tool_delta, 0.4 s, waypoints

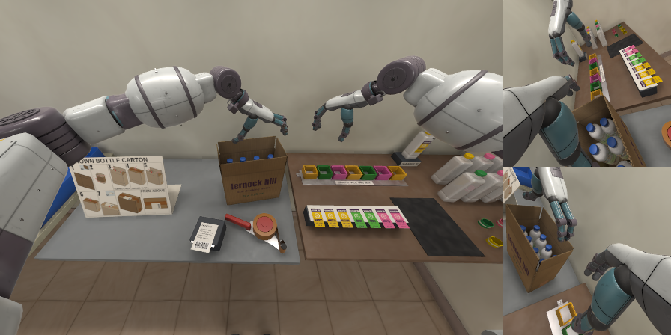R 302 369 558, 1 100 1, -63 0 77, 85, tips 21 5 153, 34 110 155, 9 111 155. L 35 404 550, 0 100 0, -96 0 -28, 119, tips 21 44 131, 30 -159 130, 6 -160 132. Base. Head 0 46. Camera 1532, 0 72 70, 100 0 0

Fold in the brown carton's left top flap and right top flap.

R513519505501506503488t500508500i500494500m500493500 L499520505505500503500t500501499i500500500m500499499 B500500500 E501500
